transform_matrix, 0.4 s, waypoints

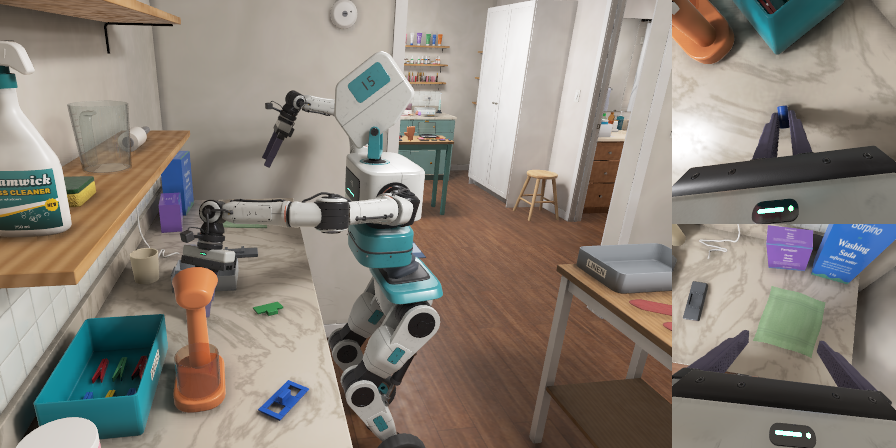R 410 -360 250, 45 0 -90, 0 -100 0, 128. L 630 404 27, 18 29 -94, 85 -53 0, 18. Base. Camera 511 1524 666, -19 -92 -34, -98 19 2
right matrix: 0.895 0.000 0.446 0.410 0.000 -1.000 -0.001 -0.360 0.446 0.001 -0.895 0.250; gripper: 0.128
left matrix: 0.498 0.848 0.180 0.630 0.798 -0.530 0.287 0.404 0.338 0.001 -0.941 0.027; gripper: 0.018
base: 0.000 0.000 0.000

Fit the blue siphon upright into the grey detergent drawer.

right matrix: 0.895 0.000 0.446 0.409 0.000 -1.000 0.000 -0.360 0.446 0.000 -0.895 0.250
left matrix: 0.144 0.988 0.061 0.578 0.947 -0.156 0.281 0.422 0.287 0.017 -0.958 0.056; gripper: 0.000
